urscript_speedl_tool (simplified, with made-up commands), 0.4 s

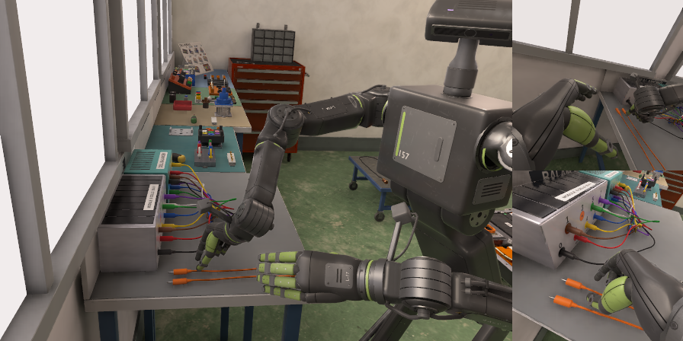R -100 569 854, -44 89 -8, -20 -1 98, 14, tips 15 27 124, 15 67 125, 6 44 74, -10 40 66, -22 39 59. L 91 411 620, -34 53 77, 94 23 26, 96, tips 15 12 123, 21 -106 124, 4 -106 125, -13 -107 122, -28 -104 102. Base. Camera 602, 2 36 93, 100 -6 0

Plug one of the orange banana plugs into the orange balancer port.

right: speedl(in_tool([0.042, -0.001, 0.056, 0.00, 0.00, 0.00]), a=5)
right: rq_move(218)
right: set_thumb([0.000, 0.000, 0.000])
right: set_index([0.000, 0.000, 0.000])
right: set_middle([0.000, 0.000, 0.000])
right: set_ring([0.000, 0.000, 0.000])
right: set_little([0.000, 0.000, 0.000])
left: speedl(in_tool([0.000, 0.000, 0.000, 0.00, 0.00, 0.00]), a=5)
left: rq_move(0)
left: set_thumb([0.000, 0.000, 0.000])
left: set_index([0.000, 0.000, 0.000])
left: set_middle([0.000, 0.000, 0.000])
left: set_ring([0.000, 0.000, 0.000])
left: set_little([0.000, 0.000, 0.000])
set_base([0.000, 0.000, 0.000])
